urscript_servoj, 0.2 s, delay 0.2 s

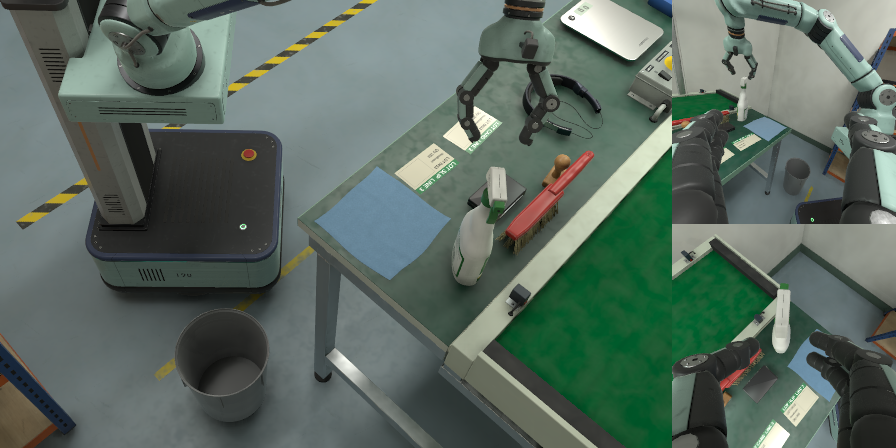R joints 19 42 32 67 148 -116 61, 673 -469 1055, -6 -53 -84, -99 12 0, 64, tips 0 -44 177, 15 43 178, -15 43 178. L joints 11 41 3 96 24 104 -64, 555 57 1068, -21 -98 -7, -95 19 25, 152, tips 0 92 177, 15 -91 178, -15 -91 178. Torso joints 467. Camera 367 -1194 1848, 4 56 -83, 100 -1 4
servoj([0.3235, 0.7246, 0.5592, 1.1674, 2.5774, -2.0236, 1.0719]) # right
rq_move(148) # right
set_thumb([0.000, -0.044, 0.177]) # right
set_index([0.015, 0.043, 0.178]) # right
set_middle([-0.015, 0.043, 0.178]) # right
servoj([0.1989, 0.7100, 0.0480, 1.6811, 0.4217, 1.8111, -1.1150]) # left
rq_move(0) # left
set_thumb([0.000, 0.092, 0.177]) # left
set_index([0.015, -0.091, 0.178]) # left
set_middle([-0.015, -0.091, 0.178]) # left
set_torso([0.467])

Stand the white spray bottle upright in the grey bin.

servoj([0.4743, 0.7768, 0.6021, 1.2635, 2.3900, -1.8311, 1.0026]) # right
rq_move(172) # right
set_thumb([0.000, -0.038, 0.177]) # right
set_index([0.015, 0.037, 0.178]) # right
set_middle([-0.015, 0.037, 0.178]) # right
servoj([0.1998, 0.7105, 0.0482, 1.6814, 0.4212, 1.8116, -1.1164]) # left
